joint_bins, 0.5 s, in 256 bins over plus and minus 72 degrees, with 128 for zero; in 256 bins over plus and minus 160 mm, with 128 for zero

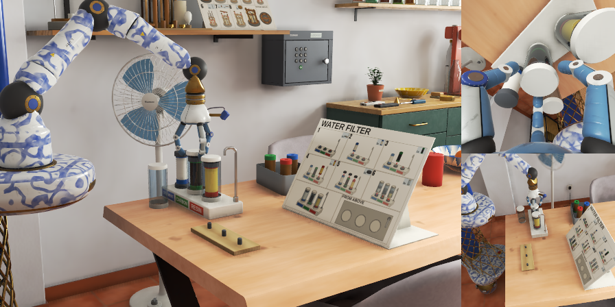R joints -55 42 -40 95 31 55 131, 500 230 167, 0 0 -100, -59 -81 0, 67, tips 0 -40 146, 36 21 146, -37 21 147. Torso joints 545. Base. Camera 670 -1498 519, -4 98 -20, 100 4 0

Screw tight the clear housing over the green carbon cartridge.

146 121 155 127 106 123 32 123 128 127 128 128 128 128 128 128 128 128 128 128 128
